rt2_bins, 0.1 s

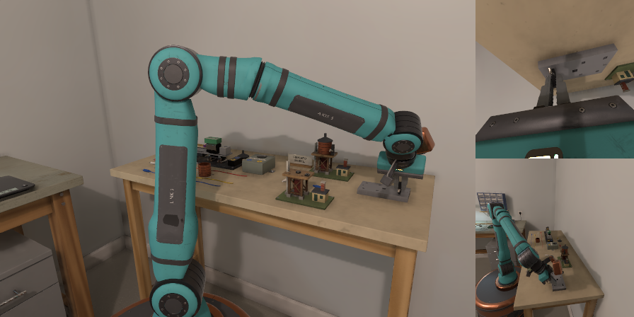R 591 -390 47, 58 13 -80, -22 98 0, 8. Camera -340 -675 396, 67 69 -28, 71 -70 -3

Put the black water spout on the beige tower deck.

0 125 131 138 128 128 128 255
